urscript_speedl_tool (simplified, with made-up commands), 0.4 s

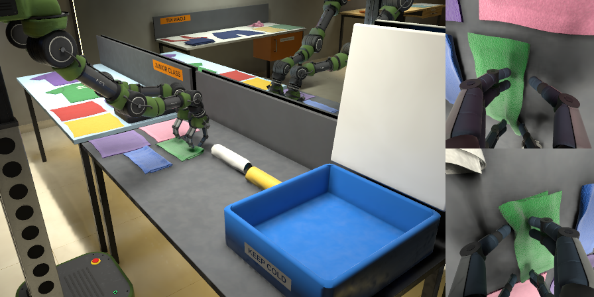R -162 803 1775, -23 96 -17, -78 -29 -56, 29, tips 0 -24 145, 12 22 146, -12 23 146. L -238 802 1889, -24 96 -17, 78 29 56, 29, tips 0 24 145, 12 -23 146, -12 -22 146. Base. Camera 1644, -2 42 91, 100 4 0

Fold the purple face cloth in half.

right: speedl(in_tool([-0.001, 0.000, -0.003, 0.00, 0.00, 0.00]), a=5)
right: rq_move(197)
right: set_thumb([0.000, 0.000, 0.000])
right: set_index([0.000, 0.000, 0.000])
right: set_middle([0.000, 0.000, 0.000])
left: speedl(in_tool([0.000, 0.000, -0.001, 0.00, 0.00, 0.00]), a=5)
left: rq_move(196)
left: set_thumb([0.000, 0.000, 0.000])
left: set_index([0.000, 0.000, 0.000])
left: set_middle([0.000, 0.000, 0.000])
set_base([0.000, 0.000, 0.000])
